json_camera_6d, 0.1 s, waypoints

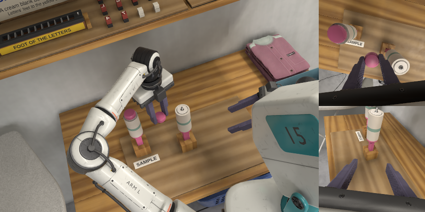R 250 45 1108, -69 36 62, 13 -79 60, 76. L 0 33 1080, 14 61 78, 76 -57 31, 37. Camera 1095, -14 -62 -77
{"right": {"position": [0.250, 0.045, 1.108], "rotation": [-0.707, -0.501, -0.499, 0.132, -0.787, 0.602], "gripper": 0.076}, "left": {"position": [0.000, 0.033, 1.080], "rotation": [-0.635, -0.547, 0.545, 0.759, -0.572, 0.311], "gripper": 0.037}}

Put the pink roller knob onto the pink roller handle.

{"right": {"position": [0.249, 0.045, 1.109], "rotation": [-0.707, -0.499, -0.502, 0.120, -0.784, 0.610], "gripper": 0.076}, "left": {"position": [0.007, 0.027, 1.066], "rotation": [-0.559, -0.595, 0.577, 0.817, -0.515, 0.261], "gripper": 0.031}}
